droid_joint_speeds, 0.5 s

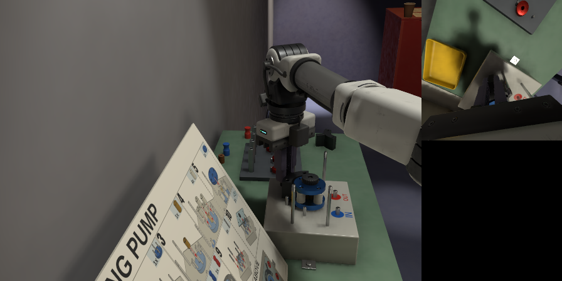R joints -56 97 84 120 81 92 -19, 654 -32 946, 0 0 -100, -71 -71 0, 11. Torso joints 623. Base. Camera 645 715 1348, 19 -90 -40, -98 -18 -5

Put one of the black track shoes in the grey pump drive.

[0.00, -0.02, 0.03, 0.01, 0.03, -0.02, 0.00, 0.81, 0.000, 0.000, 0.000, 0.000]
